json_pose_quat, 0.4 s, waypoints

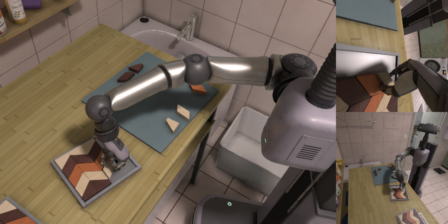R 538 110 827, 33 29 -90, -94 7 -33, 17, tips 13 17 104, 12 57 106, 6 37 53, -9 36 47. Base. Camera 350 564 1618, 6 -66 -75, -98 -18 8
{"arm": {"position": [0.538, 0.110, 0.827], "rotation": [0.224, -0.682, 0.696, -0.014], "gripper": 0.017, "thumb": [0.013, 0.017, 0.104], "index": [0.012, 0.057, 0.106], "middle": [0.006, 0.037, 0.053], "ring": [-0.009, 0.036, 0.047]}, "base": [0.000, 0.000, 0.000]}

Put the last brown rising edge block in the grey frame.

{"arm": {"position": [0.537, 0.107, 0.846], "gripper": 0.041, "thumb": [0.013, 0.002, 0.104], "index": [0.012, 0.076, 0.106], "middle": [0.006, 0.037, 0.058], "ring": [-0.009, 0.035, 0.051]}}
